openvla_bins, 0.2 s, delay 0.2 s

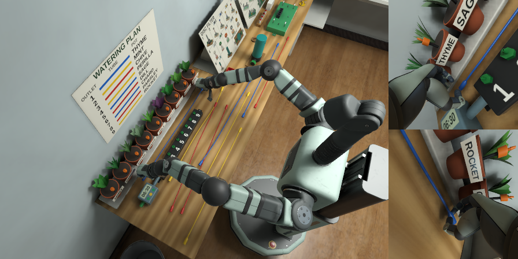R 48 -237 1431, 16 19 97, -89 -40 22, 3, tips 15 27 90, 16 47 92, 5 38 54, -8 36 48. L -225 219 1149, -10 63 77, 88 41 -22, 12, tips 14 -22 90, 14 -57 91, 5 -36 63, -8 -34 55. Base. Camera 1151, -1 -48 -88

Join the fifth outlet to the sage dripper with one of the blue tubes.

128 128 128 128 128 128 0 128 128 128 128 128 128 128 128 128 128 128 128 126 133 134 118 124 132 63 128 130 128 128 126 128 128 128 128 128 128 128 128 128 128
